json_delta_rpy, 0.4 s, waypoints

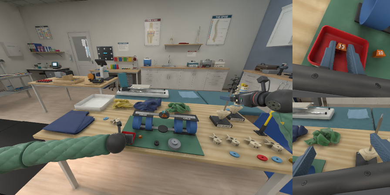R 523 -647 316, 93 -20 -29, -16 -97 17, 110. L 654 -29 36, 75 -24 -62, -30 -95 0, 23. Base. Camera 147 -28 537, 88 -24 -41, -26 -97 0

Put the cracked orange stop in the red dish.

{"right": {"position": {"x": 0.0, "y": 0.1, "z": 0.0}, "rotation": {"roll": 0.1, "pitch": 0.1, "yaw": 0.0}}, "left": {"position": {"x": 0.0, "y": -0.5, "z": -0.4}, "grip": 0.34}}
